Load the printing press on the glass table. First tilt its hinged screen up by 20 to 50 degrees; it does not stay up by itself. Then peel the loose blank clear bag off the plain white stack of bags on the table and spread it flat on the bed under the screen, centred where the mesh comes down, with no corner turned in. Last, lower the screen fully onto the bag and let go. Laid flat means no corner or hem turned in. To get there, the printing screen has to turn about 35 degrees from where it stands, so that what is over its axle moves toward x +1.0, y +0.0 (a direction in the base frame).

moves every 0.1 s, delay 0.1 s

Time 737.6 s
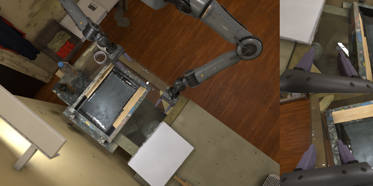C581 R479772343559567455439499421056e386716429 L532779268457569443420500560060e617680327

R501490509
hold
hold
hold
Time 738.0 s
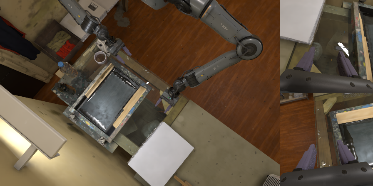C581 R480768346559567455439500421056e385715431 L532779268457569443420500560060e617680327

hold
hold
hold
hold
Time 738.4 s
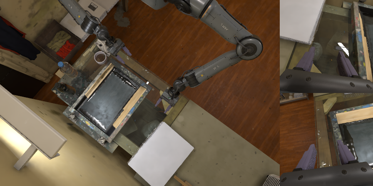C581 R480769346559567455439500421056e385715430 L532779268457569443420500560060e617680327

hold
hold
hold
hold
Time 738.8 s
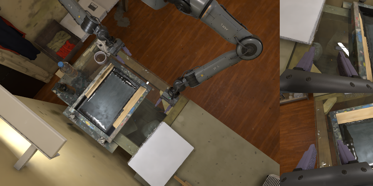C581 R480769346559567455439500421056e385715430 L532779268457569443420500560060e617680327

done
